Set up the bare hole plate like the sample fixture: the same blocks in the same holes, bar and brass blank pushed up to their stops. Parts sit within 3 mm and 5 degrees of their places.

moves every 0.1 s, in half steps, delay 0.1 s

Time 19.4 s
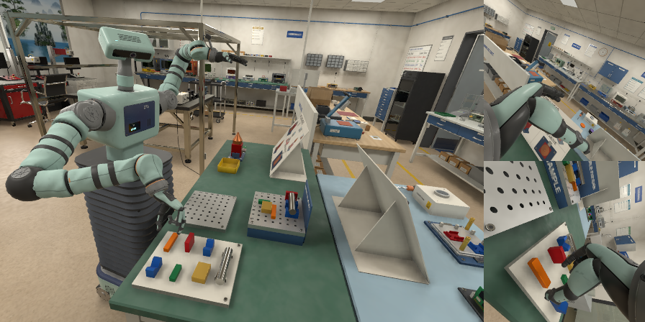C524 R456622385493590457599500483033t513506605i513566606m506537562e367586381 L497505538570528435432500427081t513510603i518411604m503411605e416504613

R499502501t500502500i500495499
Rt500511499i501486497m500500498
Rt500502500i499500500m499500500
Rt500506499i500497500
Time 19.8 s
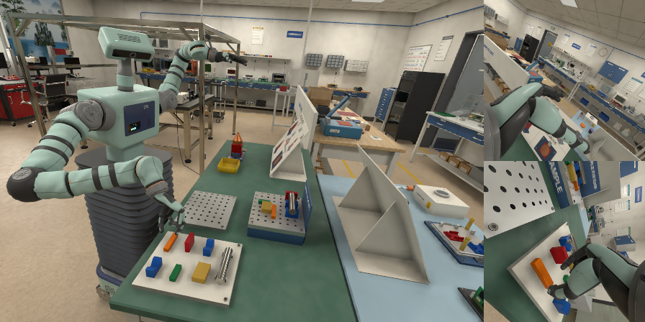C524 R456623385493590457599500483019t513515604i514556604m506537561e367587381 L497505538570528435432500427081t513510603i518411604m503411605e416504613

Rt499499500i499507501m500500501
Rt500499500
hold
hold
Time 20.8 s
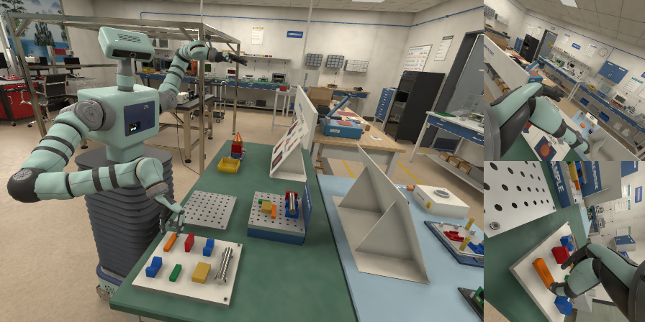C524 R456625385493590457599500483017t513519604i513561605m505536562e367588382 L497505538570528435432500427081t513510603i518411604m503411605e416504613

R499524501t500504500i500496500
R499520501i500496500
R499512501t499504500i500496500
R499506501i500496500
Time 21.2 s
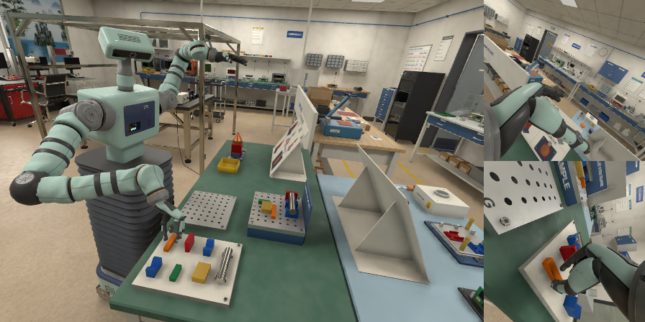C524 R456631385493590457599500483011t513523604i513556605m505537562e367591383 L497505538570528435432500427081t513510603i518411604m503411605e416504613

R499502501t500504500i501496500
Rt500504500i500495500
Rt500499500i500495500
Rt500503499i500497499
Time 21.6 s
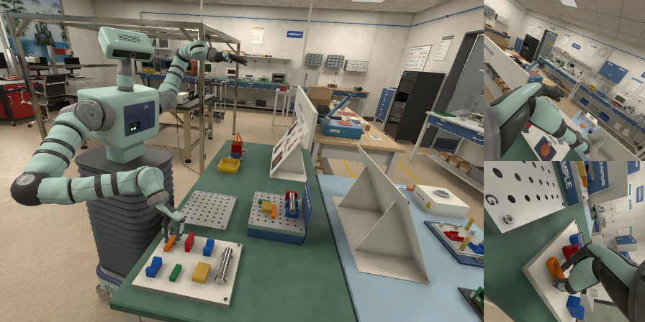C524 R456632385493590457599500483006t512526605i513552606m505537562e366591383 L497505538570528435432500427081t513510603i518411604m503411605e416504613

Rt501507498i501494498m500500498
Rt502512496i502491496m500500497
hold
R499492501t501512497i501491497m500500497
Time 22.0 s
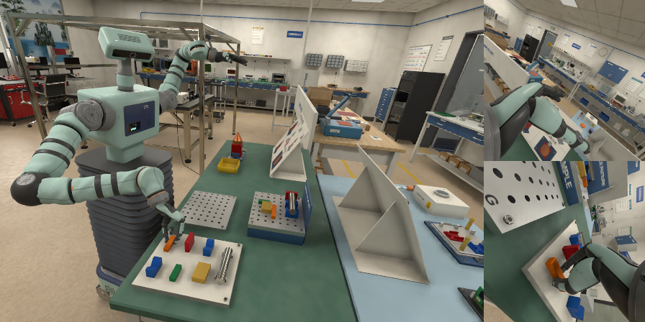C524 R457632385493590457599500483005t513527604i513551605m505537560e366591383 L497505538570528435432500427081t513510603i518411604m503411605e416504613

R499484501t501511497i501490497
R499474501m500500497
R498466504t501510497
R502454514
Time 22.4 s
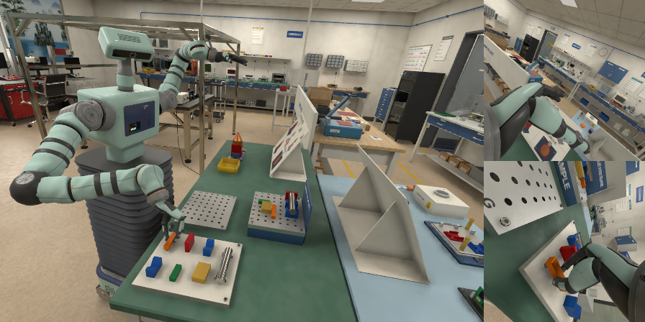C524 R457629385493590457599500483004t513528604i513551605m506537557e367590383 L497505538570528435432500427081t513510603i518411604m503411605e416504613

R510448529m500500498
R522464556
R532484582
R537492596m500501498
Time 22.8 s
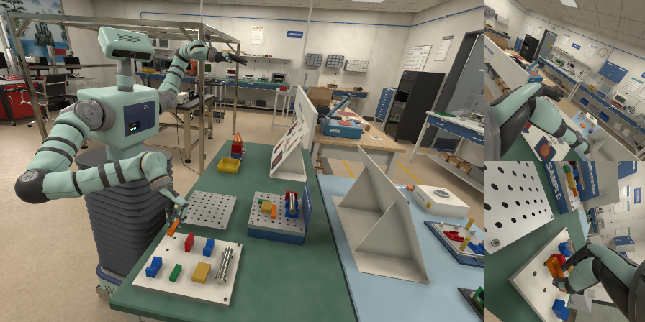C524 R459621392493590457599500483004t513528604i513551605m506537555e373589383 L497505538570528435432500427081t513510603i518411604m503411605e416504613

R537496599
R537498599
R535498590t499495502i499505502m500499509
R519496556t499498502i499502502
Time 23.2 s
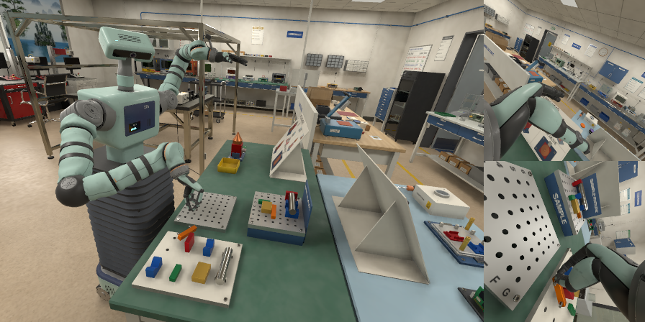C524 R468621413493590456599500483000t513534602i514544603m506538553e390597392 L497506538570528435432500427081t513510603i518411604m503411605e416504613

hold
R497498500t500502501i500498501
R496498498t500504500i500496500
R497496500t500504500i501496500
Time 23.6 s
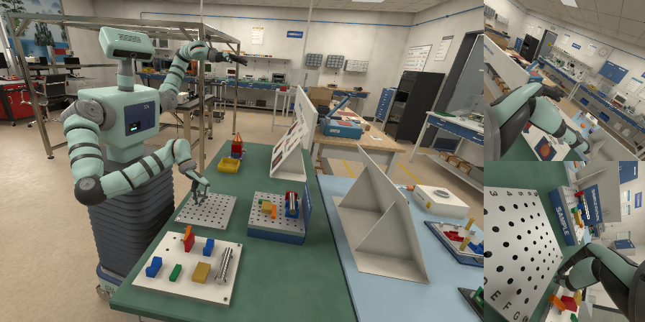C524 R471620420493590456599500483000t513532604i514546605m506536562e396599397 L497505538570528435432500427081t513510603i518411604m503411605e416504613

R499490499t500493500i499507500
R499480493503496500500t500487500i499513500
R495474477507492499500t500483500i499518500
R489474456510490499500i499512500
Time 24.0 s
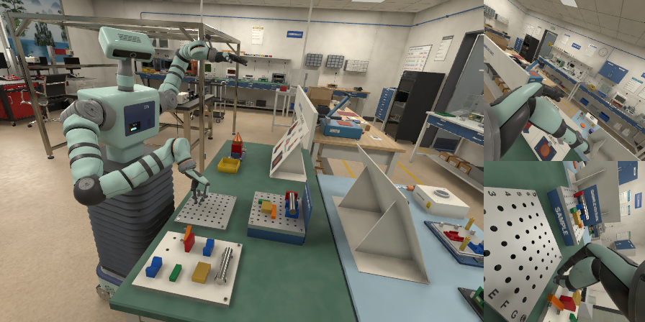C524 R471619420493590457599500485002t513529605i513550606m506537562e395598396 L497506538570528435432500427081t513510603i518411604m503411605e416504613

R485480434513488499500
R485490416516484499500
R486500415517484498500
R489512423514486498500
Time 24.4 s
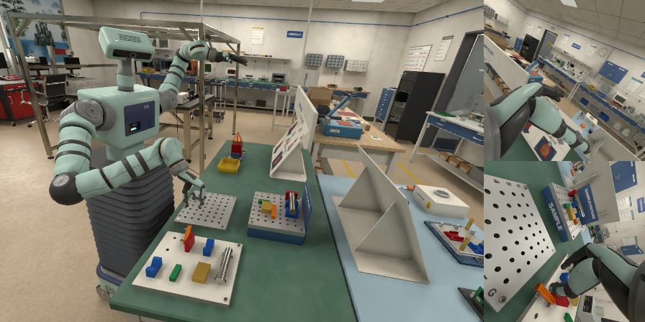C524 R469615406498594465600501494020t513517605i512562606m506537562e384592387 L497505538570528435432500427081t513510603i518411604m503411605e416504613

R491524446510490499500
R494530473506494500500
R496526490
R499514499
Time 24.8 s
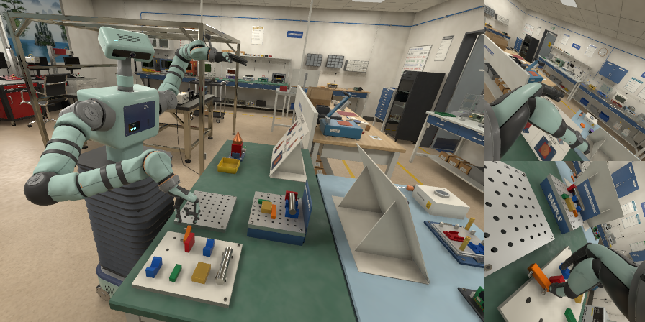C524 R467620394501596473600500502020t513516605i512562606m506537562e374591384 L497505538570528435432500427081t513510603i518411604m503411605e416504613

R499506501501500499500
hold
hold
hold
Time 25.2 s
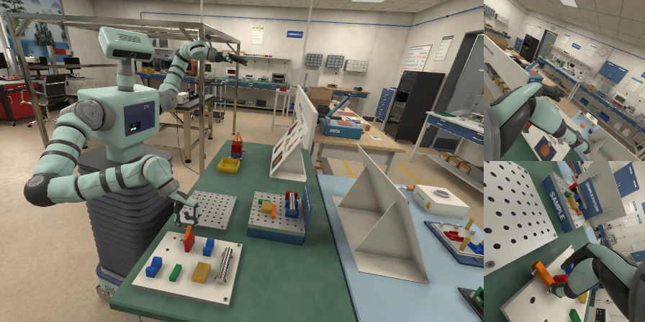C524 R467623394501597474600500503020t513516605i512562606m506537562e373593385 L497505538570528435432500427081t513510603i518411604m503411605e416504613

R499504501t500504500i500495500
R500514500t500506500i500493500
R499520499500502500500t500506500i500493500
R497524500t500505500i501492500
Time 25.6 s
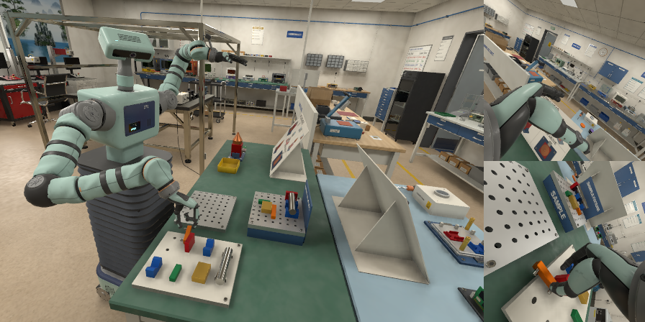C524 R467625394501597474600500503016t513519605i512558606m506537562e373593385 L497505538570528435432500427081t513510603i518411604m503411605e416504613

R499524501t500505500i501492500
R499518501t500504500i501492500
R499512501t500505500i501492500
R499508501t500501500i500496499
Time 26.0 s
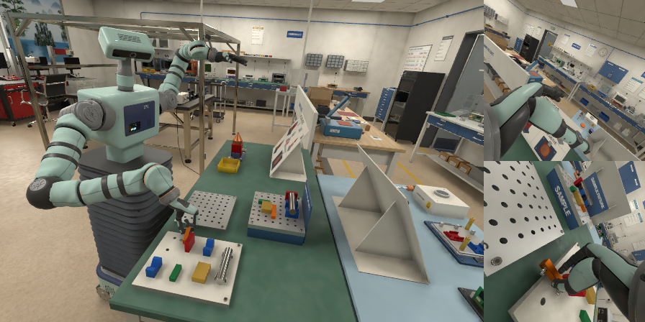C524 R467630394501597474600500502006t513525605i513550606m506537562e372596386 L497505538570528435432500427081t513510603i518411604m503411605e416504613

Rt500505498i501492497m500500499
Rt501510497i502490496m500500497
Rt502514496i502490496
Rt502515496i502492496m500500497
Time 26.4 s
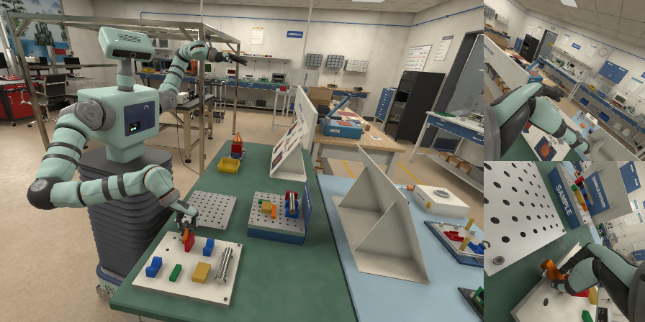C524 R467632394501597474600500502005t512523605i514545606m506537561e372597387 L497505538570528435432500427081t513510603i518411604m503411605e416504613

Rt502513496m500500497
hold
hold
R499492501i501489496m500500497
